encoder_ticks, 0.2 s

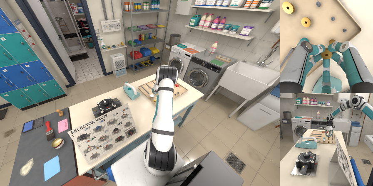R joints 42 50 79 0 52 -119, 530 -430 98, 0 0 -100, 22 97 0, 21, tips 0 -18 145, 18 -6 146, 11 15 146, -11 15 145, -18 -5 146. Torso joints 767. Base. Head -33 44. Camera 11 138 856, 59 -39 -70, -55 -83 0
2530,2616,2941,2045,2636,691,21,0,-18,145,18,-6,146,11,15,146,-11,15,145,-18,-5,146,767,0,0,2048,1667,2554

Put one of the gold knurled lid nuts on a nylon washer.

2492,2557,2997,2044,2645,628,7,0,-7,140,1,0,136,1,1,136,-1,3,136,0,0,135,766,0,0,2048,1667,2554
